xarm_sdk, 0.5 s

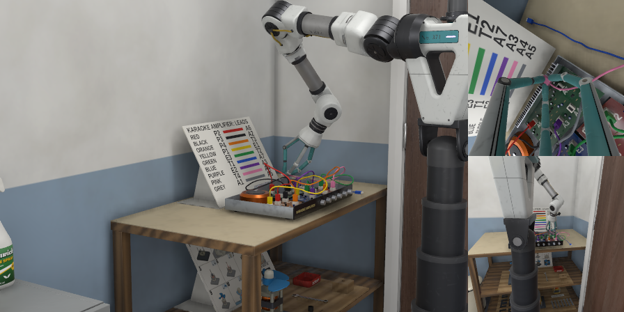R -66 -701 915, 16 -54 -83, -23 79 -56, 10, tips 0 -9 197, 11 6 198, -11 4 198. Base. Camera 1673 1066 1345, -64 -76 -15, -76 64 0
arm.set_servo_cartesian([-66.4, -701.4, 915.1, -145.6, -0.1, -163.6])
arm.set_gripper_position(46)
arm.move_thumb(0.0, -9.1, 196.7)
arm.move_index(11.5, 5.9, 198.1)
arm.move_middle(-10.7, 4.3, 197.8)
base.move(0.0, 0.0, 0.0)

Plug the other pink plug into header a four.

arm.set_servo_cartesian([-67.9, -701.4, 913.9, -145.6, -0.1, -163.6])
arm.set_gripper_position(0)
arm.move_thumb(0.0, -10.1, 196.7)
arm.move_index(-0.3, 4.3, 194.2)
arm.move_middle(1.3, 3.3, 193.8)
base.move(0.1, -0.1, 0.0)
